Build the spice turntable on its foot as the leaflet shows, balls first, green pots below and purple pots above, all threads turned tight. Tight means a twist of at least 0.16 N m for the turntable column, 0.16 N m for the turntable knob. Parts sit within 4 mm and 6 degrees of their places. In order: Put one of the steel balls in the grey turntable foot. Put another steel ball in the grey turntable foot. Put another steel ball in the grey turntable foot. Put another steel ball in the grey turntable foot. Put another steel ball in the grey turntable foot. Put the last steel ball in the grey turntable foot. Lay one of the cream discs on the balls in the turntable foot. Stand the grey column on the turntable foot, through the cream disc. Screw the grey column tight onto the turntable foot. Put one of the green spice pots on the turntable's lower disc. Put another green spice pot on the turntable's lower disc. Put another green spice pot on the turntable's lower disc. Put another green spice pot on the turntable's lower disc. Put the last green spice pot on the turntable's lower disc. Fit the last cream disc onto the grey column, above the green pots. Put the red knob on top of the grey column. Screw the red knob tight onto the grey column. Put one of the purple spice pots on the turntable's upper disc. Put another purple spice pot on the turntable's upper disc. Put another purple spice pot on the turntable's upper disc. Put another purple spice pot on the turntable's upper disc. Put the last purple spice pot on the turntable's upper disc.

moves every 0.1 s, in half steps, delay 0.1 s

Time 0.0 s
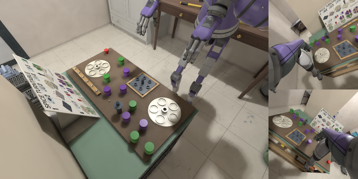C553 R519599431500600500434500425096t515488623i521606624m504606625r487607622e510570519 L561592368500600500566500575096t515512623i521394624m504394625r487393622e642561352

hold
R500506500 L500506500e497514501
R500518500501500498500e497516498 L500518500501500498500e492542502
R498536499502500497500e496532495 L500534500e487568501
R498560499505500496500e494548494 L500544500e486582500
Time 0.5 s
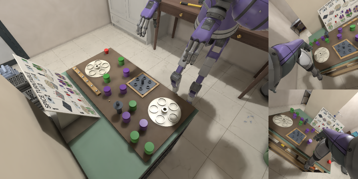C553 R519602431501600500434501425096t515488623i521606624m504606625r487607622e509572519 L561595368501600501566499575096t515512623i521394624m504394625r487393622e641565352

R502582501509500494500e496558495 L500552500500500500500e486588500
R502588504507500493500e498560499 L500554500e486586503
R502582504506500494500e500558500 L500550500e486580503
R502570504506500494500e498554499 L500546500e487572501
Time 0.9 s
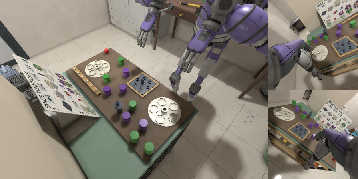C553 R519619432505600506434508425096t515488623i521606624m504606625r487607622e509583518 L561606368501600501566499575096t515512623i521394624m504394625r487393622e639583352

R503560502505500496500e498548496 L500540500e487562501
R503560502505500496500e498548496 L500540500e489562502
R503552502504500498500e497544498 L499534502e489556502
R502552504504500498500e498544499 L500538500e489556502
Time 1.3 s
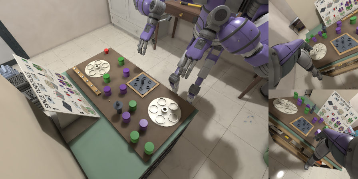C553 R520632432508599509435513425096t515488623i521606624m504606625r487607622e508594517 L561615368501600501566499575096t515512623i521394624m504394625r487393622e636597353

R502554504502500497500e498544499 L500540500e491560503
R503556502503500495500e498546499 L500544500e489564505
R502552501505500496500e498544496 L500540500e489560505
R502548501504500498500e498542496 L500538500e491554503
